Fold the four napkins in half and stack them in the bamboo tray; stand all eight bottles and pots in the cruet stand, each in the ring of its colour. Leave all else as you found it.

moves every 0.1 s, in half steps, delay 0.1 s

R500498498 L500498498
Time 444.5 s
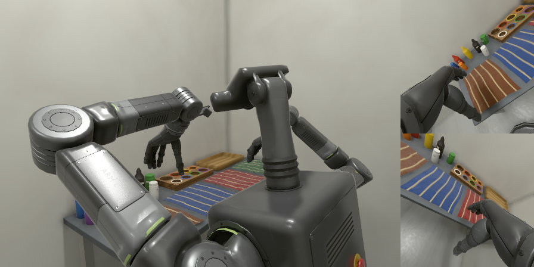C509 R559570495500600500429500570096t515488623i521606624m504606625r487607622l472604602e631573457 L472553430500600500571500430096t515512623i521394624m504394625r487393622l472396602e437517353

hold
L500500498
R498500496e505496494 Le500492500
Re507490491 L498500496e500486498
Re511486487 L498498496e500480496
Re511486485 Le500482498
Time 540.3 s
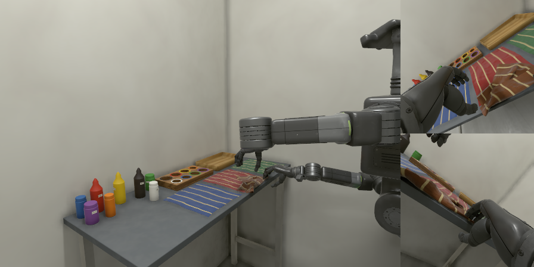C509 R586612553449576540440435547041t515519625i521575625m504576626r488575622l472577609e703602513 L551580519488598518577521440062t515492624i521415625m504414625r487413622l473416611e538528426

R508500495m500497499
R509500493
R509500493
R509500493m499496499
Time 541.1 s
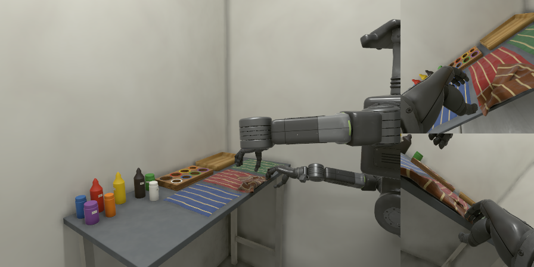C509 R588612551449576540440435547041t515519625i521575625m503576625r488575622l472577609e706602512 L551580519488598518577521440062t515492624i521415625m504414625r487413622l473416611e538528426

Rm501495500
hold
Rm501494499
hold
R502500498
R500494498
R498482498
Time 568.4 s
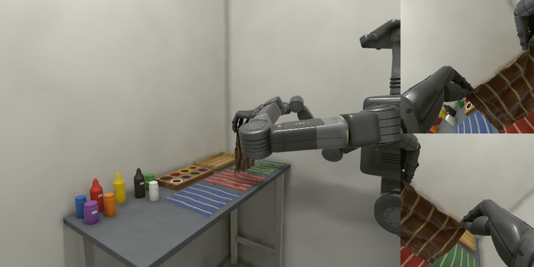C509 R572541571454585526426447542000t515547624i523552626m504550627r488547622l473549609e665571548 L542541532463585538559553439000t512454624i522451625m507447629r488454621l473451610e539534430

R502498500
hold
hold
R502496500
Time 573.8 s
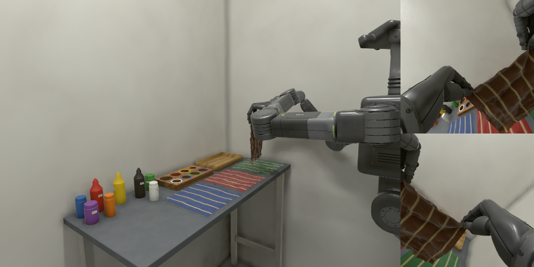C509 R586534603453586519420450532000t515547624i523552626m504550627r488547622l473549609e673561564 L562534561460586531568550447000t512454624i522450625m507447629r488454621l473451610e551527472

B548512484
B552513482
B556513481
B557513481
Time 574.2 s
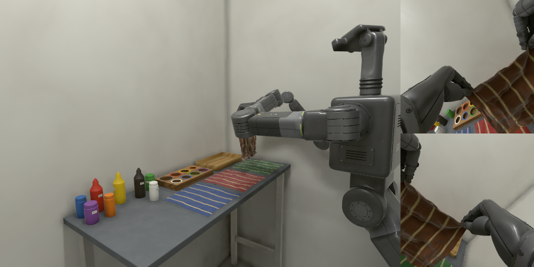C509 R574534618455587521421450536000t515547624i523552626m504550627r488547622l473549609e660561575 L548535577462587532566550444000t512454624i522450625m507447629r488454621l473451610e533527490

B557514481
B553513481
B550512483
B544511485
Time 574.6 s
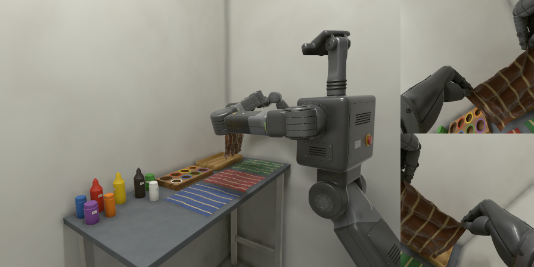C509 R563535636456587523424450541000t515547624i523552626m504550627r488547622l473549609e647561588 L535535597464587534563550440000t512454624i522451625m507447629r488454621l473451610e516527510

B537509488
B527506491
B517504494
hold
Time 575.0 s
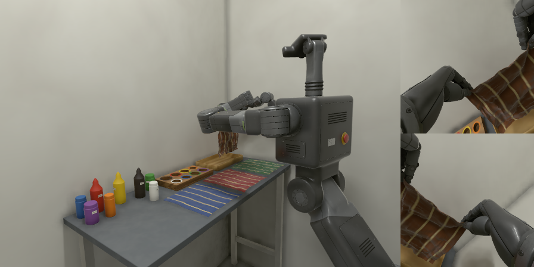C509 R557535647457587525425450543000t515547624i523553626m504550627r488547622l473549609e640561595 L527535609465587536561550438000t512454624i522451625m507446629r488454621l473451610e506527521

hold
hold
hold
hold
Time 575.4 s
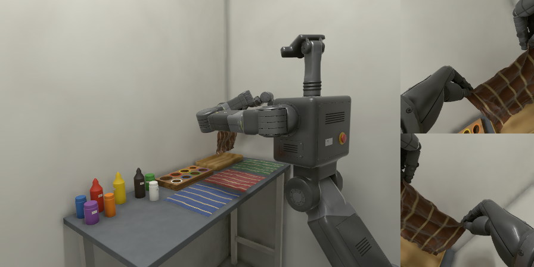C509 R558534646456586525425450543000t515547624i523553626m504550627r488547622l473549609e640561595 L528534608465586536560550438000t512454624i522451625m507446629r488454621l473451610e506527520

hold
hold
hold
hold
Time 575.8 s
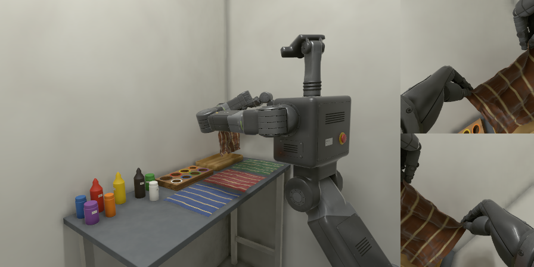C509 R557534647457587525425450543000t515547624i523553626m504550627r488547622l473549609e640561595 L527535609465587536561550438000t512454624i522451625m507446629r488454621l473451610e506527521

hold
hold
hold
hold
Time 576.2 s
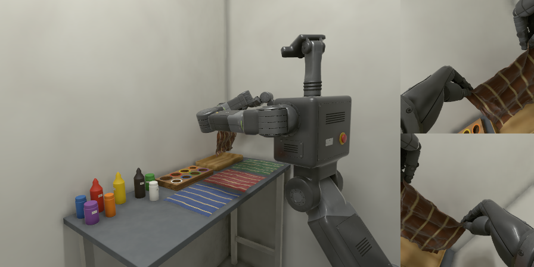C509 R557534647457587525425450543000t515547624i523553626m504550627r488547622l473549609e640561595 L527534609465587536560550438000t512454624i522451625m507446629r488454621l473451610e506527521

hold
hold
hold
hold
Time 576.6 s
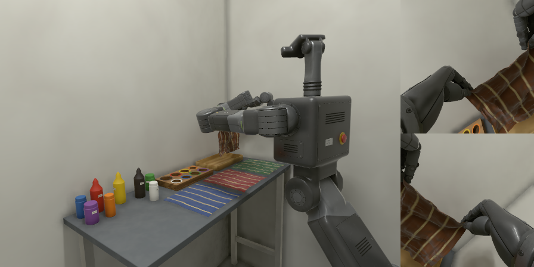C509 R557534647457587525425450543000t515547624i523553626m504550627r488547622l473549609e640561595 L527534609465587536560550438000t512454624i522451625m507446629r488454621l473451610e506527521

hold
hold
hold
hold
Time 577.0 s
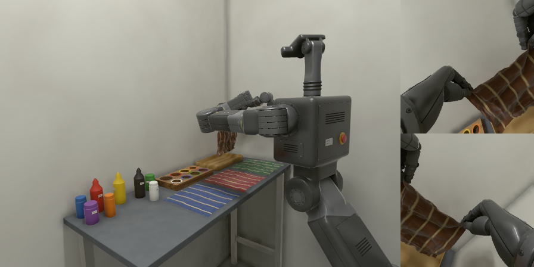C509 R557534647457587525425450543000t515547624i523553626m504550627r488547622l473549609e640561595 L527534609465587536560550438000t512454624i522451625m507446629r488454621l473451610e506527521

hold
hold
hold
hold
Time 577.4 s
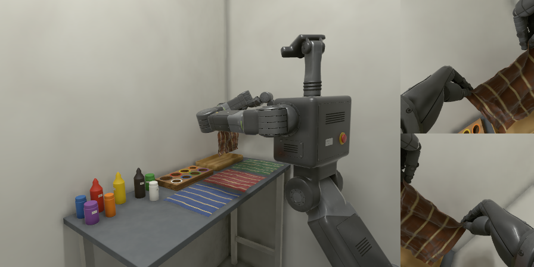C509 R557534647457587525425450543000t515547624i523553626m504550627r488547622l473549609e640561595 L527534609465587536560550438000t512454624i522451625m507446629r488454621l473451610e506527521

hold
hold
R498504498 L498504498
R496512498 L496512498
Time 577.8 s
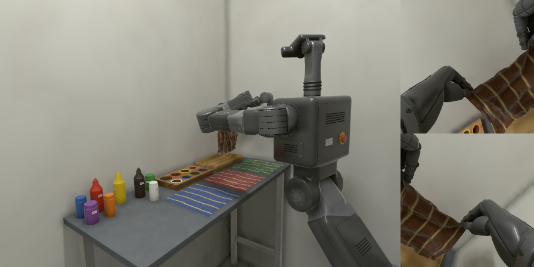C509 R557534647457587525425450543000t515547624i523553626m504550627r488547622l473549609e640561595 L527534609465587536560550438000t512454624i522451625m507446629r488454621l473451610e506527521

R496524500 L494524499
R494530501 L494530499
R494534501 L494534501
R494536499 L494534499
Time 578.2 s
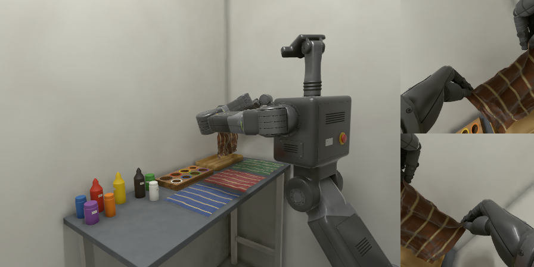C509 R556540648457587525425450543000t515547624i523553626m504550627r488547622l473549609e640564593 L526540609465587536560550438000t512454624i522451625m507446629r488454621l473451610e506531520

R496536500 L496536500
R496536500 L496536500
R496534500 L498536500
R496534500 L496536500e497516494
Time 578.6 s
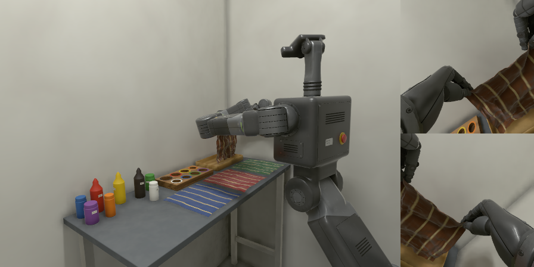C509 R556547648457587525425450543000t515547624i523553626m504550627r488547622l473549609e642568591 L526547610465587536560550438000t512454624i522451625m507446629r488454621l473451610e506535519

R492532501 L492532501
R487528507 L485530507
R481526510 L481526510
R477524514 L477524514
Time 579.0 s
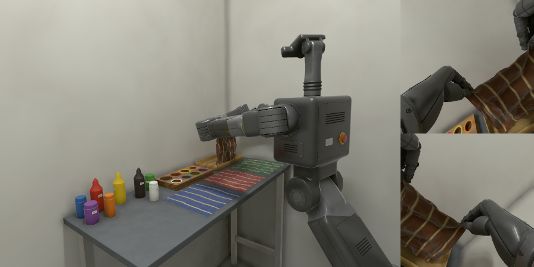C509 R554553650457587525425450543000t515547624i523553626m504550627r488547622l473549609e641570589 L524554611465587536560550438000t512454624i522451625m507446629r488454621l473451610e505538518

R477524514 L475524514
R479522514 L477524514
R479524514 L479524514
R479524514 L479524514
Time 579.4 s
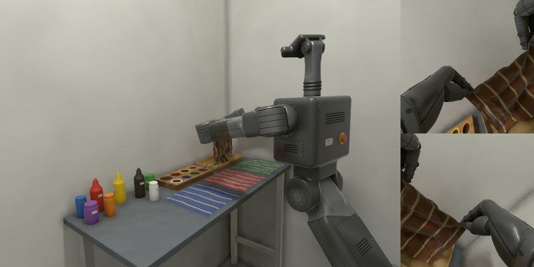C509 R549559653457587525425450543000t515547624i523553626m504550627r488547622l473549609e638571589 L519559615465587536561550438000t512454624i522451625m507446629r488454621l473451610e505540517

R479524514 L479524514
R479524514 L479524512
R479524512 L479524512
R479524512 L479524514e502504500
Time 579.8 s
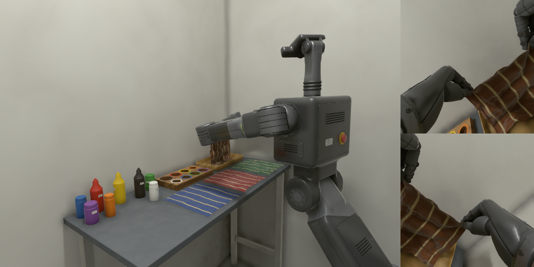C509 R545564657457587525425450543000t515547624i523553626m504550627r488547622l473549609e635570589 L515564618465587536560550438000t512454624i522451625m507446629r488454621l473451610e506542517

R479522514 L479524514e502502500
R479522514 L479524514
R479524514 L479524512
R479524514 L477524512
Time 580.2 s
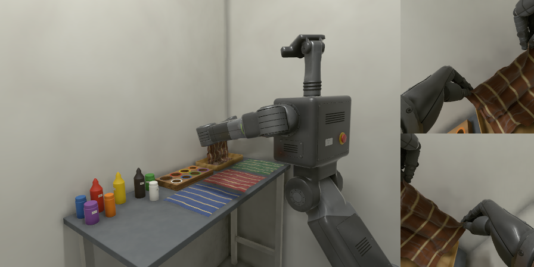C509 R541569660457587525425450543000t515547624i523553626m504550627r488547622l473549609e631569588 L511569621465587536560550438000t512454624i522451625m507446629r488454621l473451610e506543517

R479524514 L477524512
R479522512 L479524514
R477524512 L481524514
R479524514 L481524514
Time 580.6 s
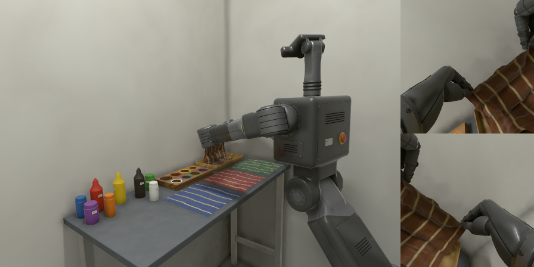C509 R536575663457587525425450543000t515547624i523553626m504550627r488547622l473549609e627568588 L506575625465587536561550438000t512454624i522451625m507446629r488454621l473451610e508545518

R481522512 L481522512
R483518511 L481520510
R487514507 L485514507
R492506503 L492508503
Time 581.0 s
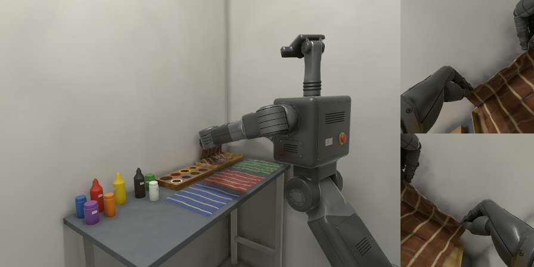C509 R533579666457587525425450543000t515547624i523553626m504550627r488547622l473549609e624566589 L503579627465587536561550438000t512454624i522451625m507446629r488454621l473451610e509547519

R496502500 L496502500
hold
hold
hold
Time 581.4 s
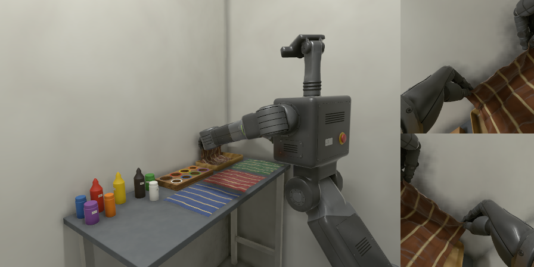C509 R532580666457587525425450543000t515547624i523553626m504550627r488547622l473549609e623565589 L502580628465587536560550438000t512454624i522451625m507446629r488454621l473451610e510547519

hold
hold
L498496496
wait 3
R501504494 L500504496
R501510492 L503512492
R505520488 L505520488
